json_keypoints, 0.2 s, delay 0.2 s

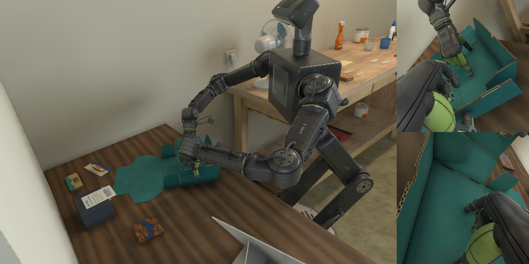R 481 -45 14, 1 1 -100, 28 96 1, 68, tips 15 -11 122, 15 101 125, 6 44 74, -10 40 66, -21 39 60. L 485 144 107, 0 -13 -99, -4 99 -13, 27, tips 16 -18 107, 16 -76 107, 6 -43 75, -10 -40 66, -22 -39 59. Base. Camera 520 1039 778, -6 -87 -49, -99 12 -10
{"right": {"points": [479.8, -45.4, 133.7, 468.5, -87.0, 13.3, 492.9, -2.2, 14.1], "thumb": [15.1, -11.1, 122.2], "index": [15.2, 101.0, 125.2], "middle": [6.0, 43.5, 74.4], "ring": [-9.7, 40.1, 66.4], "little": [-21.2, 39.0, 59.8]}, "left": {"points": [485.3, 159.5, 225.9, 484.3, 167.1, 103.8, 486.1, 120.5, 110.0], "thumb": [16.3, -17.6, 106.7], "index": [16.4, -76.0, 107.3], "middle": [6.3, -43.5, 74.6], "ring": [-9.9, -40.2, 66.4], "little": [-21.6, -39.1, 59.5]}, "base": [0.0, 0.0, 0.000]}

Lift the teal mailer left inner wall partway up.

{"right": {"points": [478.5, -46.2, 112.3, 467.0, -84.8, -6.5, 487.4, -14.3, -8.7], "thumb": [15.3, -4.8, 123.4], "index": [15.4, 89.8, 127.3], "middle": [6.0, 43.7, 75.0], "ring": [-9.8, 40.0, 66.8], "little": [-21.0, 39.0, 59.9]}, "left": {"points": [489.8, 80.7, 245.1, 488.1, 84.4, 123.0, 489.9, 38.3, 130.5], "thumb": [15.9, -18.3, 106.3], "index": [16.4, -76.2, 107.3], "middle": [6.3, -43.5, 74.7], "ring": [-10.0, -40.2, 66.5], "little": [-21.3, -39.1, 59.5]}, "base": [0.0, -0.1, -0.001]}
